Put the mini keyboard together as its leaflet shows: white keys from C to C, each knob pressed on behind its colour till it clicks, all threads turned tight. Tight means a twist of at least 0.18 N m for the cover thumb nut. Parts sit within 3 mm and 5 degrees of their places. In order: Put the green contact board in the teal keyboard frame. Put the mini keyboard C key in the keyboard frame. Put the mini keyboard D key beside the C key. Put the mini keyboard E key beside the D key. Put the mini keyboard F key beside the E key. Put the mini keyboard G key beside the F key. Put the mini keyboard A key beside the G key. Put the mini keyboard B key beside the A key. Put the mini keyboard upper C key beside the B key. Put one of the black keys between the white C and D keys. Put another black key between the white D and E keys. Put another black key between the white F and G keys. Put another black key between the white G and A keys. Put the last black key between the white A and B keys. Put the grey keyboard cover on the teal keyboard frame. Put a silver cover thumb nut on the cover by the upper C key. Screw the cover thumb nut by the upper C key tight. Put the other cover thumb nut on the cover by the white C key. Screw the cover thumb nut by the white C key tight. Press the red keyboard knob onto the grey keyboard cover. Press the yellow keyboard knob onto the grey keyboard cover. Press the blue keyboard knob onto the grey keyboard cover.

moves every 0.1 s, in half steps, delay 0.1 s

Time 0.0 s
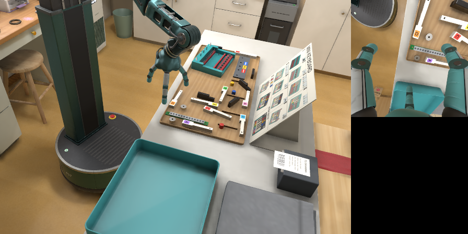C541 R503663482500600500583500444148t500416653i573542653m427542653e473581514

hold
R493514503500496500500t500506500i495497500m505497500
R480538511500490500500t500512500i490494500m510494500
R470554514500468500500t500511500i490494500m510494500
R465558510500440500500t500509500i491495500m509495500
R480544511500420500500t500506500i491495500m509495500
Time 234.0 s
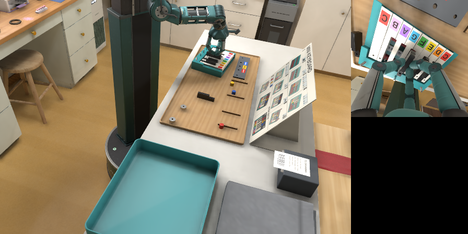C541 R564681587502600505455505411007t500481653i507504649m493504648e491614552

R500522500
R500516500
hold
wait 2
Rt500514493i492496494m507496495
Rt500505497i502501500m498501500
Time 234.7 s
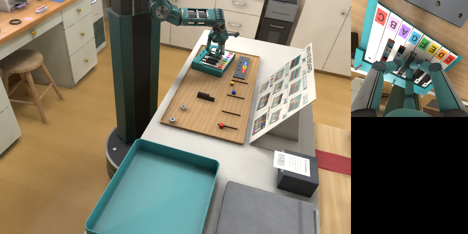C541 R564684587502600505455505411007t500481653i507504649m493504648e492614553

Rt500498499i510506503m490506503
Rt500497500i512507504m488507504
Rt500497500i512507504m488507504
Ri507504502m494503502
Ri506503502
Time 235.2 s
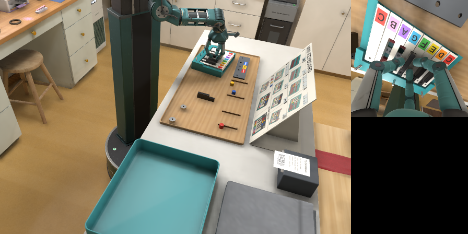C541 R564683587502600505455505411026t500478652i518510652m481511652e492614553

Rm498501501
hold
Rm498501501
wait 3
Ri503502502
R499498498m498501501
R499486498
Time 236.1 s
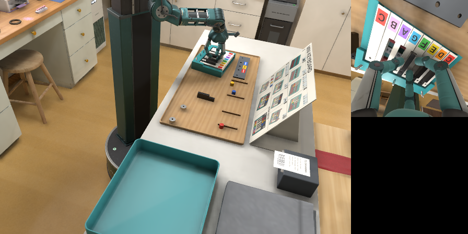C541 R564683587502600505455505411029t500477652i520511652m480511652e492614552

R498474494500494500500m501500500
R497464487500484500500i498499499
R493468472499464498500
R488482450497438497500
R485494437495422494500
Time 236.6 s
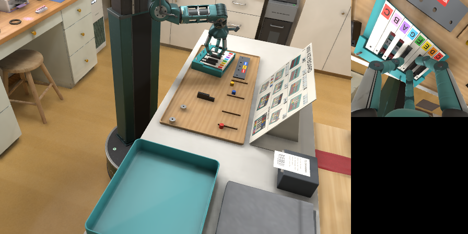C541 R562676581502600505481505402030t500477652i520512653m480512653e492614553

R484498433494416489500
R484500433490414485500i499499500
R483500434485416481500
R481498435480418475500
R481496438475422469500
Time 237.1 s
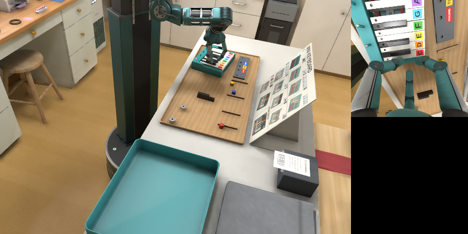C541 R558675563518598501557491418029t500477652i519511653m480512653e492614553

R479496440469426468500
R480496437465424472500
R482496433463422483500
R483498431461422496500
R486502432461422506500
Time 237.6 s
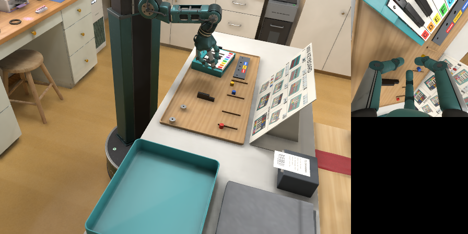C541 R554674547539592496589461475029t500477652i519511653m480511653e482613555

R486504432464422516500
R489504432469422525500
R490506434475422536500
R490506434482422538500
R489504432486420534500
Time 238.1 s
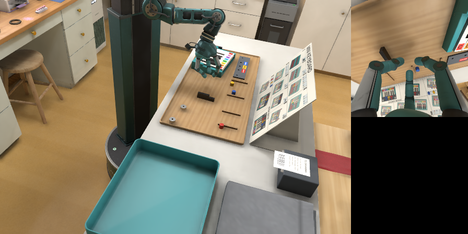C541 R549675529522597496584483551029t500477652i519511653m480511653e486614555

R487506436490422529500
R488508440494426521500
R489518452497442515500
R495532471499466511500
R500532487499484506500
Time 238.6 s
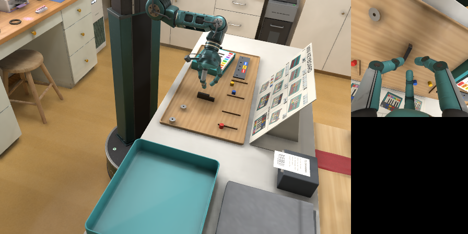C541 R545680514501600501538499593029t500477652i519511653m480512653e491614554

R502516496
hold
hold
R500508503t500497501i503502500m498501500
R498518504
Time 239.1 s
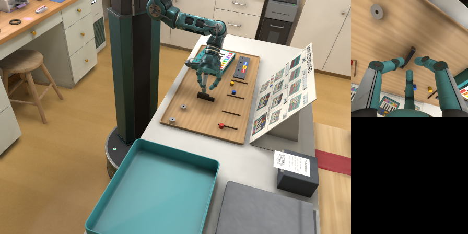C541 R546682513500600500535500594029t500477652i519511653m480512653e491614554

R500528503498500501500t500498500
R500534500
R500528500
R500518500
R500510500
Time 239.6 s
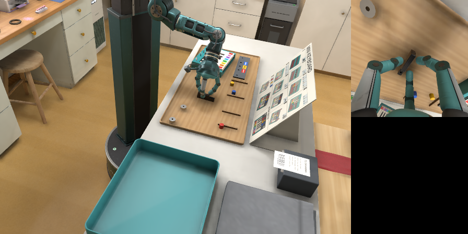C541 R545689514500600499535501594034t500475652i522513653m478513653e492614554

hold
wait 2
Rt500505500i494497500m505497500
Rt500511500i490494500
Rt500507500i495497499m505497499
Rt500505500i495497499m505497499
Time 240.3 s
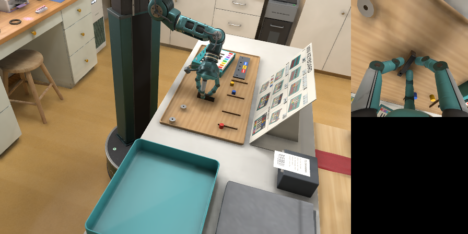C541 R546690514500600499535501594022t500482653i516509653m482510653e493614554

Rt500503499i495497498m504498498
Rt500509496i488493494m510494495
Rt500515492i482489489m516491490
Rt500517491i482489489m517490490
Ri485491491m513492493
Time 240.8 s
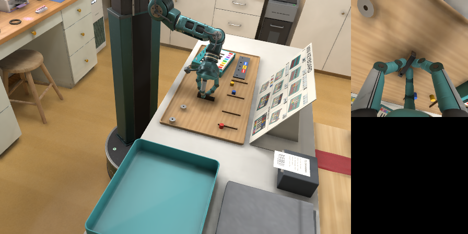C541 R545690514500600499535501594011t500483653i510506650m489506650e493614554

Rt500517491i488492492m510494494
Ri489492493m508494495
Ri490492493m507494496
Ri491492494m506494496
R500486500i492491494m505494496
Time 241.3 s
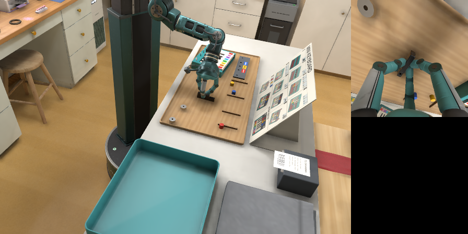C541 R545690514500600499535501594009t500482653i508505650m491505649e493614554

R500460500499500498500t500517491i493491494m505494496
R501436507498508494500i493491494m504493496
R501416517498520488500i494490494m503493497
R506426533499538483500t500518491i495490495m503493497
R514458556502562477500t500519490i495490495m503492497
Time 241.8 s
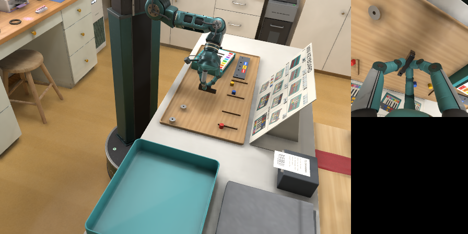C541 R546675516507600497545499589008t500482653i507504649m492505649e488614555

R517484566507576471500t500520489i495489495m503492497
R516494567512578464500i495489495m503491497
R514498568518576462500i496489495m502491497
R514502568524574463500i496489495m502491497
R514504568532576469500i496488495m501491497
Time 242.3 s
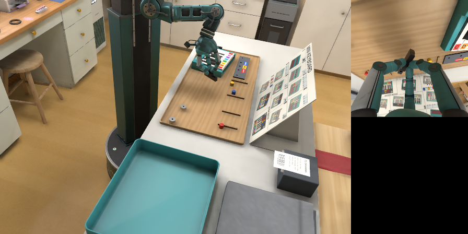C541 R551671534534594493587471539007t500482652i507504649m492505649e481613555

R518506570538576480500i497488495m501491497
R519502572541576490500i497488496m501491497
R521494573543576496500t500520489i498488496m500491498
R522490572542576504500i498488496m500490498
R523492569541574519500t500517492i487493491m512493492
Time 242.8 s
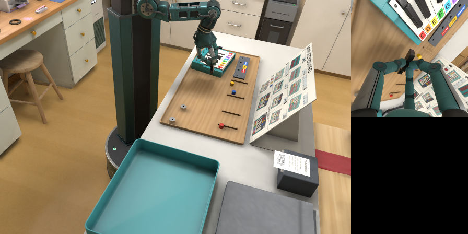C541 R556670553542591495583460462007t500483652i507504649m492505649e482613554

R521498568537574529500
R522504565532574536500
R523508566528576534500
R523510569523580528500i489493492m510494493
R519510572518584522500
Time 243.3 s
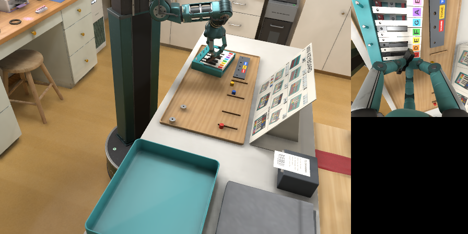C541 R561671570517599501547493412006t500482652i506504649m493504649e493614553

R519508572512584518500
R520508569507582515500
R519508565505576509500
R514514553505560503500
R509526534503538500500
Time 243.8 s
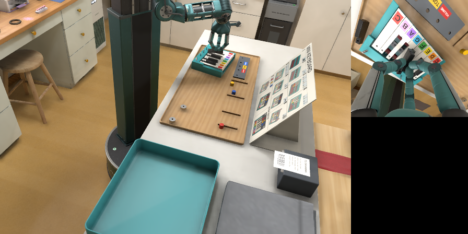C541 R566673590502600503468503405006t500482652i506504649m493504649e496614554

R504526517502520499500
R501512507502508499500
Rt500516492i490493493m509494493
hold
hold
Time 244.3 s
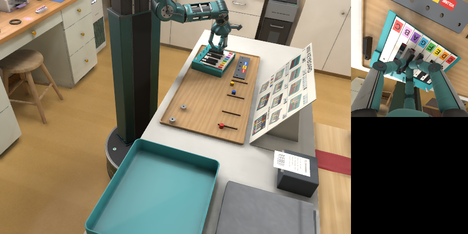C541 R567677593502600503455504411006t500482652i506504649m493504649e496614554

R502502499496504508500
R502504499491506515500
R502504499491504518500
R500504500491504518500
R502504499489506519500
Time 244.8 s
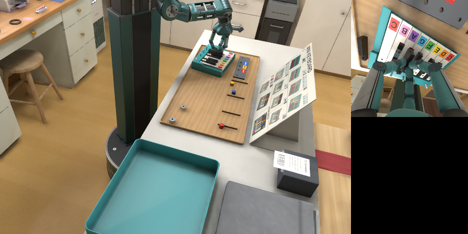C541 R567678593490599497452492412006t500482652i506504649m493504649e502614556

R500504500491506518500
R499508498495504509500
R499512498
R499514498
R497514500
